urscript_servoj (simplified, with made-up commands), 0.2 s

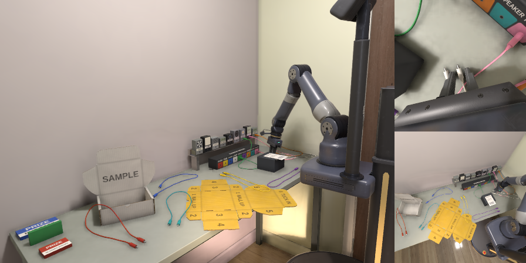R joints 24 51 93 20 35 -95, 486 -144 18, 12 16 -98, 80 -59 0, 25. Torso joints 519. Base. Camera -391 1384 549, 69 -69 -20, -71 -70 -4
servoj([0.4257, 0.8892, 1.6246, 0.3552, 0.6138, -1.6495])
rq_move(197)
set_torso([0.519])
set_base([0.000, 0.000, 0.0000])

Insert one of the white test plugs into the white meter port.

servoj([0.4253, 0.9030, 1.6244, 0.3623, 0.5995, -1.6571])
